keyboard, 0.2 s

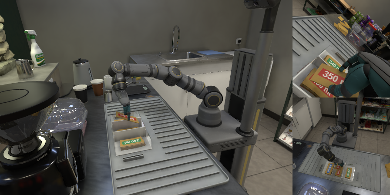R -97 401 721, 6 100 2, 24 0 -97, 25, tips 13 14 104, 13 65 105, 6 37 56. Base. Camera 509, -1 40 92, 100 3 0

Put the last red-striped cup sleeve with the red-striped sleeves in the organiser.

> d2 f11 w2 x15
